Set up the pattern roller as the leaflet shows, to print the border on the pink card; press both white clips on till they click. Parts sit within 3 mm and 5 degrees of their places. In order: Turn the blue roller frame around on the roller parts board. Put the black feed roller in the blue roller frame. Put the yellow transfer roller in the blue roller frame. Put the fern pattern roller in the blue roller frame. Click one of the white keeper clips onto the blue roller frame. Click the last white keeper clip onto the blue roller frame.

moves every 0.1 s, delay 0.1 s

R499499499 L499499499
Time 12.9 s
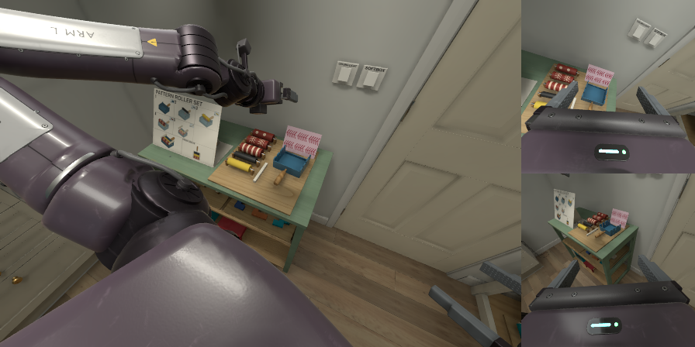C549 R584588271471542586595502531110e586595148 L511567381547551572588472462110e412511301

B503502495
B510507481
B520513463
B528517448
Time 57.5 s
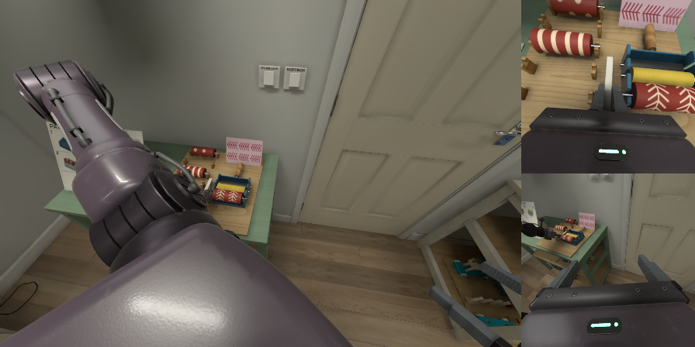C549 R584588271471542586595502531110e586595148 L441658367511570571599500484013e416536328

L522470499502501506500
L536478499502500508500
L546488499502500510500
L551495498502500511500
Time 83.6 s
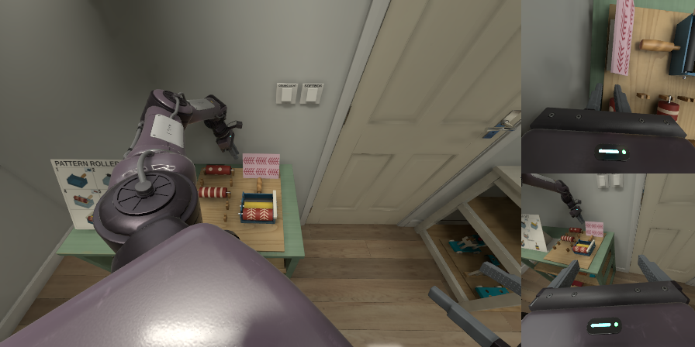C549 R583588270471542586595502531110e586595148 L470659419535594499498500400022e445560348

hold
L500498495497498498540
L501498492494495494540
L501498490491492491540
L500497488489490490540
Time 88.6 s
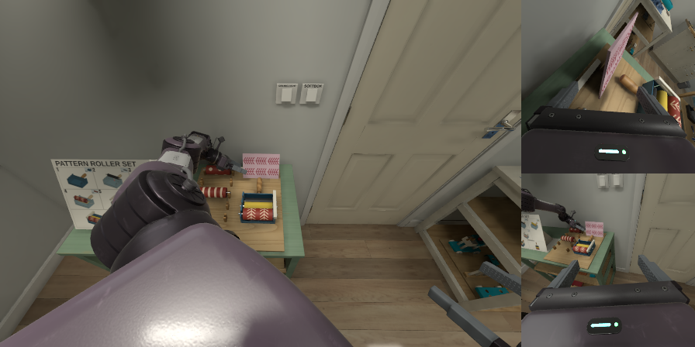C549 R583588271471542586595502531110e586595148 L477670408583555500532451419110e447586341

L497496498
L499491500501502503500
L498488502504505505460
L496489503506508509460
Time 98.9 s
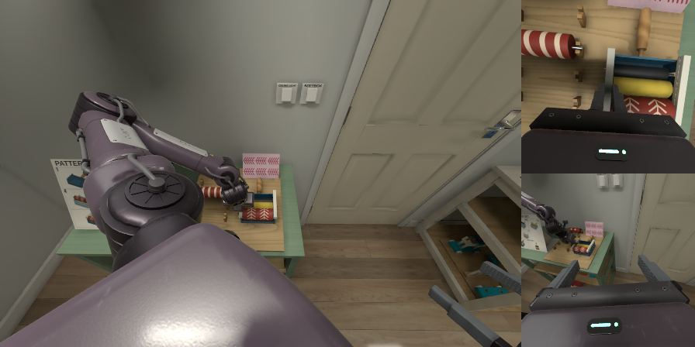C549 R583588271471542586595502531110e586595148 L480668356500592539600500498014e420554334

L499499499
hold
L499498498
L499489497
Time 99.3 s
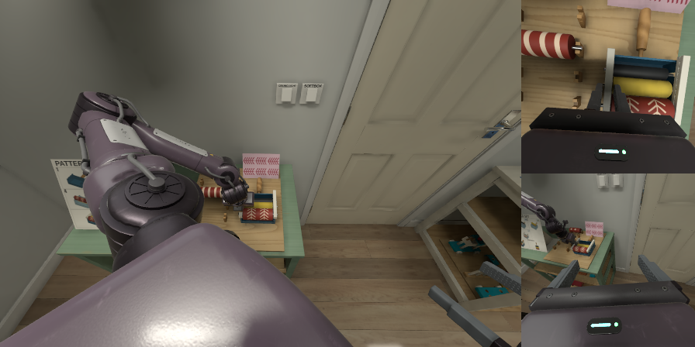C549 R583588271471542586595502531110e586595148 L480668356500592538600500498021e419554334

L499478494501500500539
L499471486
L498469478e486497486
L499466471
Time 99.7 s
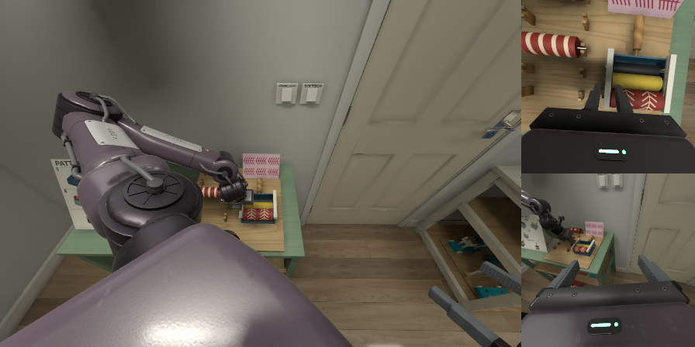C549 R583588271471542586595502531110e586595148 L480658352500592539600500498033e416552330

L499466469
L498475477e494504493
L498486487e494512493
L497493495e493520490
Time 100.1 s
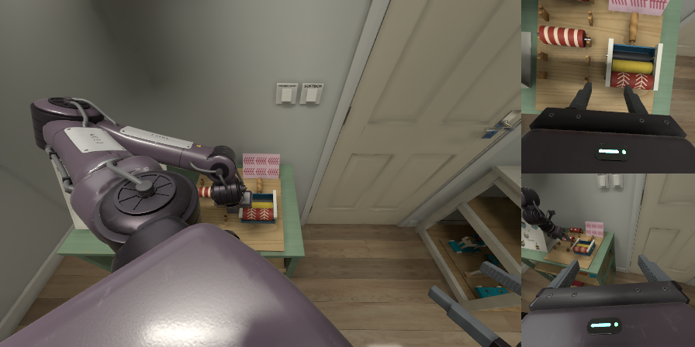C549 R583588271471542586595502531110e586595149 L480646342501592539600500498060e410552325

Re500500500 L499498498e493526489
L500500498e497520493
hold
L500500499
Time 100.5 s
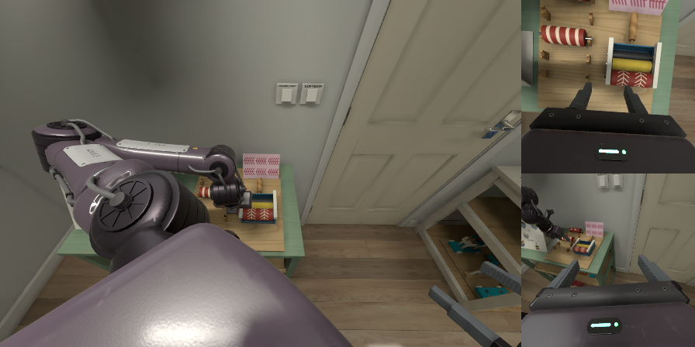C549 R584588271471542586595502531110e586595148 L479645340500592539600500498060e408561320

hold
hold
hold
hold
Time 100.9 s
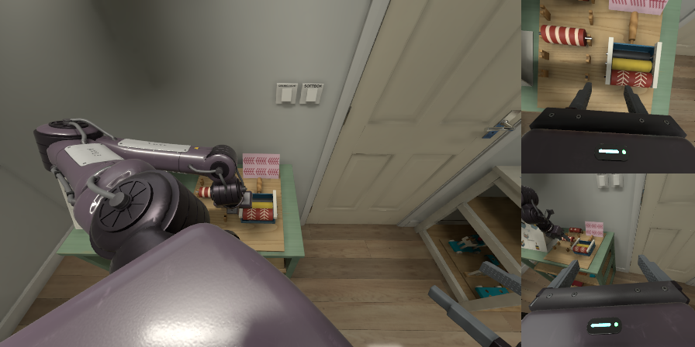C549 R583588271471542586595502531110e586595148 L480645340500592539600500498060e408561321

hold
hold
hold
hold
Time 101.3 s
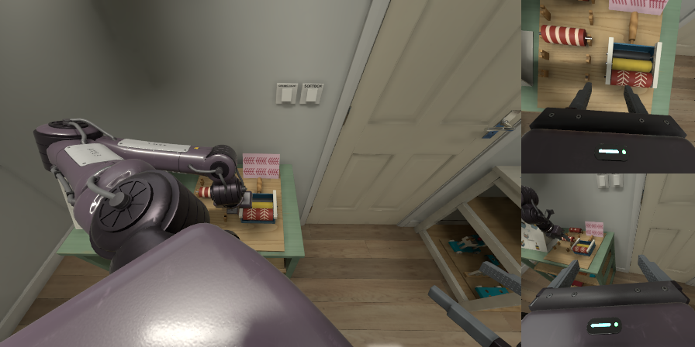C549 R583588271471542586595502531110e586595148 L480645340500592539600500498060e408561321

hold
hold
hold
hold
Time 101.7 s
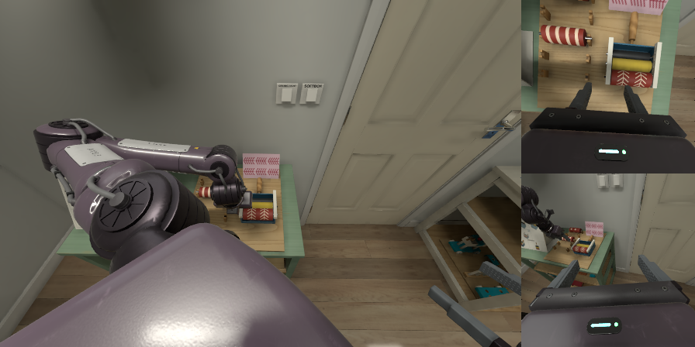C549 R583588271471542586595502531110e586595148 L480645340500592539600500498060e408561321

done
